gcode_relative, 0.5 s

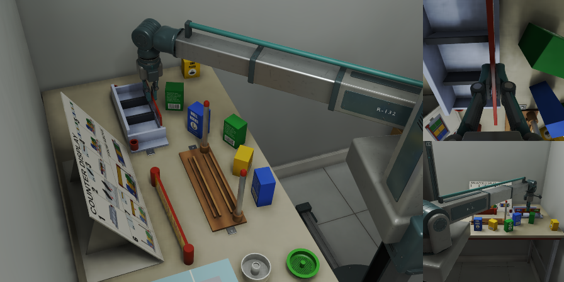R 509 733 937, 0 0 -100, 20 -98 0, 5. Base. Camera -703 764 1963, 69 -13 -71, -15 -99 4

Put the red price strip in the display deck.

G91 G1 X0.0 Y-0.1 Z-32.1 A0.0 B0.0 C0.0 S0.0
